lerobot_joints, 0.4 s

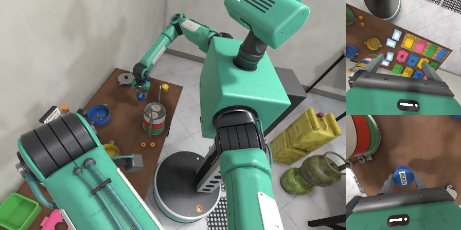R joints 70 62 -107 112 -114 62 -24, 454 -326 874, 0 0 -100, 99 -14 0, 53. L joints 152 73 -129 119 113 -101 42, 427 403 1314, 1 1 -100, 0 100 1, 110. Torso joints 775. Base. Camera 303 505 1747, -7 -62 -78, -99 -6 13
{"right_j1.pos": 70.4, "right_j2.pos": 61.8, "right_j3.pos": -107.2, "right_j4.pos": 112.4, "right_j5.pos": -114.1, "right_j6.pos": 62.4, "right_j7.pos": -23.9, "right_grip.pos": 48, "left_j1.pos": 152.3, "left_j2.pos": 73.4, "left_j3.pos": -129.2, "left_j4.pos": 119.0, "left_j5.pos": 113.0, "left_j6.pos": -101.3, "left_j7.pos": 42.0, "left_grip.pos": 100, "t1.pos": 775.0, "forward.pos": 0.0, "left.pos": 0.0, "turn_left.pos": 0.0}

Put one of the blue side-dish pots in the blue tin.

{"right_j1.pos": 73.9, "right_j2.pos": 46.1, "right_j3.pos": -103.7, "right_j4.pos": 94.1, "right_j5.pos": -104.3, "right_j6.pos": 65.7, "right_j7.pos": -26.2, "right_grip.pos": 41, "left_j1.pos": 152.4, "left_j2.pos": 73.5, "left_j3.pos": -129.2, "left_j4.pos": 119.0, "left_j5.pos": 113.1, "left_j6.pos": -101.5, "left_j7.pos": 42.0, "left_grip.pos": 100, "t1.pos": 774.2, "forward.pos": 0.0, "left.pos": 0.0, "turn_left.pos": 0.0}
